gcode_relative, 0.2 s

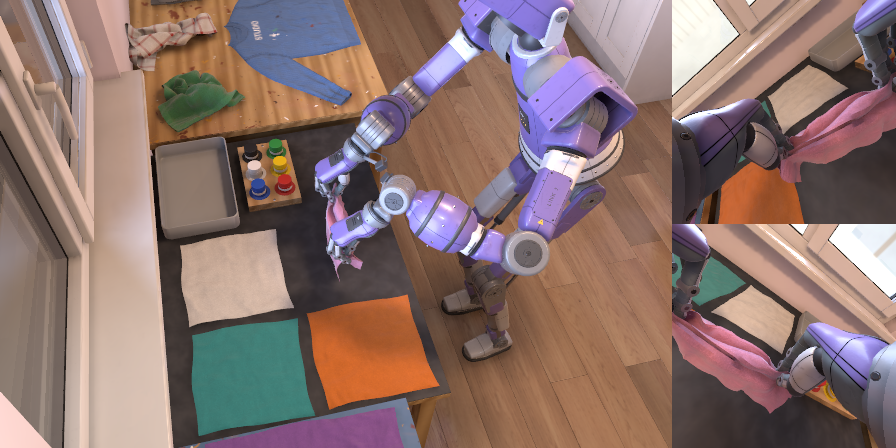R 546 10 122, 1 0 -100, 99 -10 1, 0, tips 13 38 123, 21 47 125, 4 50 126, -13 47 122. L 560 181 122, 1 0 -100, -99 10 -1, 0, tips 11 -45 121, 21 -48 125, 4 -58 124, -12 -47 122. Base. Camera 840 1077 1392, -17 -60 -78, -96 28 -1

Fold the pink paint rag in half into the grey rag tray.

T1 G91 G1 X12.7 Y-0.7 Z-2.3
T2 G91 G1 X11.9 Y-1.7 Z-1.6
